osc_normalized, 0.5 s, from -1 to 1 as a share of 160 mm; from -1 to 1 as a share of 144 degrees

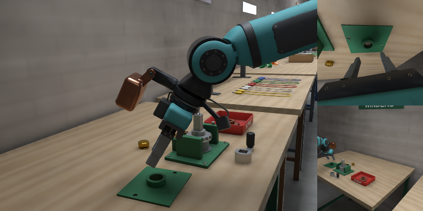R 769 40 73, 51 -1 -86, 1 100 0, 58. Camera 678 568 302, 15 -96 -23, -99 -14 -5

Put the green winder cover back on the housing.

[-0.002, -0.003, -0.069, 0.000, 0.000, 0.000, -0.05]
